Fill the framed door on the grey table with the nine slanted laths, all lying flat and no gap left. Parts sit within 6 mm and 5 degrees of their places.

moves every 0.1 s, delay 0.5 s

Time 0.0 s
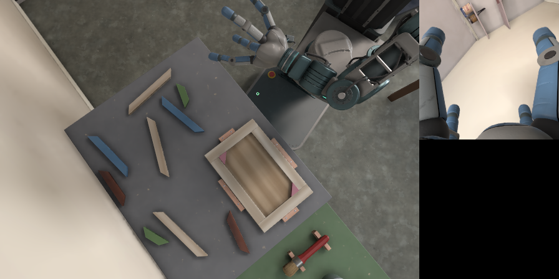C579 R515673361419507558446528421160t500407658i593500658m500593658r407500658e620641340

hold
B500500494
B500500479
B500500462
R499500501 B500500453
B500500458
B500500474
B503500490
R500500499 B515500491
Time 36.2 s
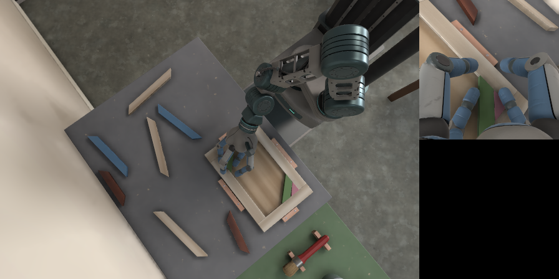C579 R518745274471566431426530560053t500464657i536500658m500536658r464500657e575647329

R503488458496488494500e485507490
R504494453496486494500
R506497450496485494500
R504499450496486493500
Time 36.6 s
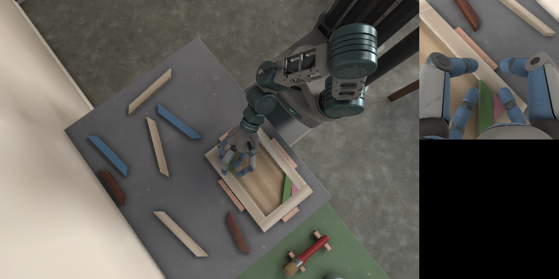C579 R519740272473565430425531558053t500464657i536500658m500536658r464500657e578645328

R504500451497486493500
R504500451497486493500
R504501450497486493500
R503504453497487493500
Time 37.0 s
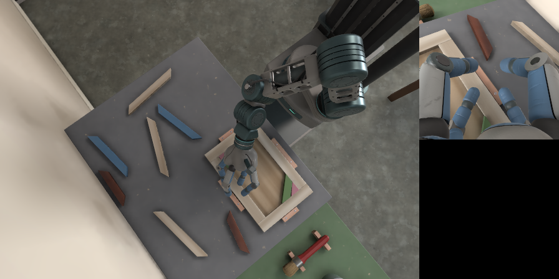C579 R521735254492564423418540542053t500464657i536500658m500536658r464500658e573647323

R503506458497488494500
R503508465498490495500
R502510473499493496500
R501510482499496498500
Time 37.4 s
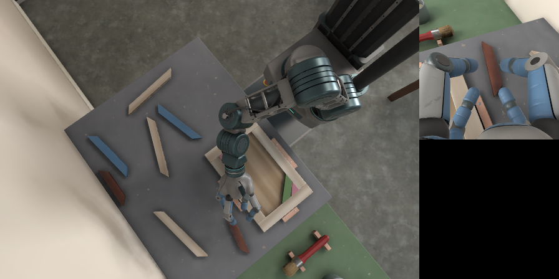C579 R524735232515561422417550523053t500464657i536500658m500536658r464500658e559654313

R500510491499498499500e493513493
R499507497
R500504500
hold
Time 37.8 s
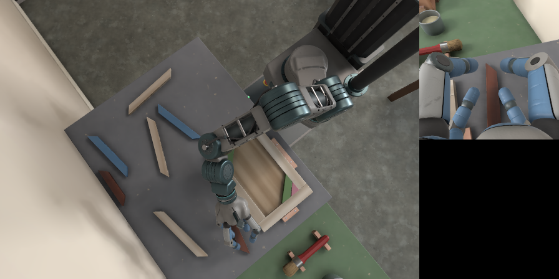C579 R526738215533557425419557508053t500464657i536500658m500536658r464500658e545663302

hold
hold
R499504500
R499509500
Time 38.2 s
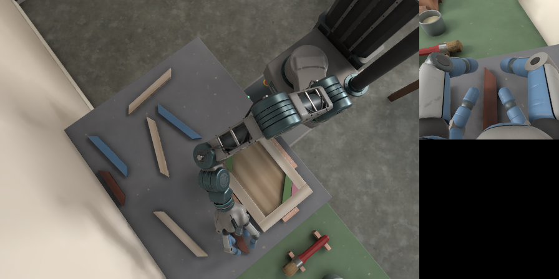C579 R527741212536556425419559505053t500464657i536500658m500536658r464500658e541669298

R499513500
R499514500499500500500t500501500i498500500m500499500r502500500
R499512500t500504499i493500498m500494498r507500498
R499509500t500505500i495500500m500495500r506500500
R500506500i495500500r505500500
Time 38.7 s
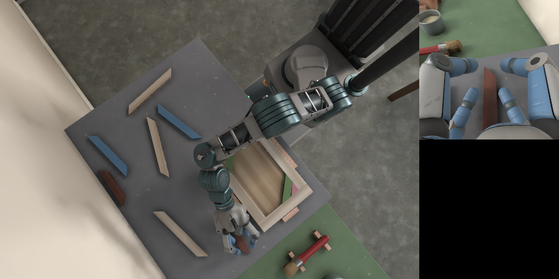C579 R527742212536556425419559506053t500464657i536500658m500536658r464500658e540669298

Rt500504501i497500501m500497501r504500501
R500502500t500504500i496500500m500500501r499500500
R500501500t500501499i497500499m500498499r503500499
Rt500503498i494500497m500493497r507500497
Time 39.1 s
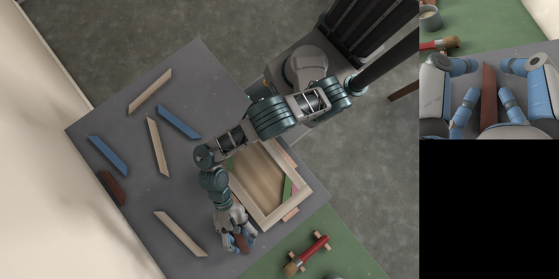C579 R526748212536555425419559505051t500465657i534500658m500535657r466500658e538672297

Rt500505497i490500495m500489495r512500495
Ri491500496m500489496
Rr511500496
hold
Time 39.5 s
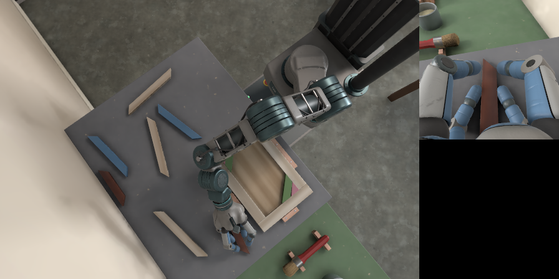C579 R526749212536555425419559505041t500471658i529500658m500531658r471500658e538673297

Ri499500500
hold
hold
hold
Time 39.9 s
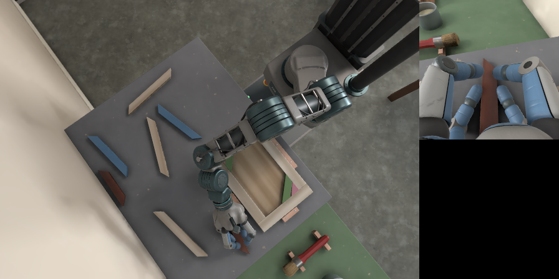C579 R526749212536555425419559505034t500476655i519500653m500529656r473500656e538673297

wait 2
R500492500
R500483501
R501474506500502500500
R502469513500503500500
R505471527500506500500
R506477539501510500500e533472528
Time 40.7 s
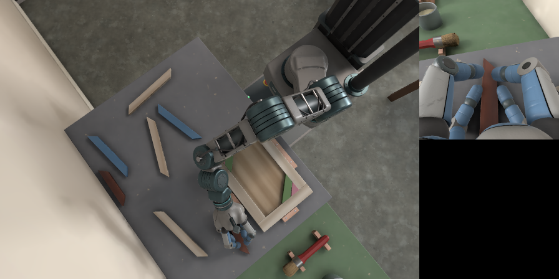C579 R526748212536555425419559505034t500477654i518500653m500529657r473500657e538672297

R508486547501512500500e536475531
R509493550501512500500e533479531
R508499550501512500500
R508500551501512500500
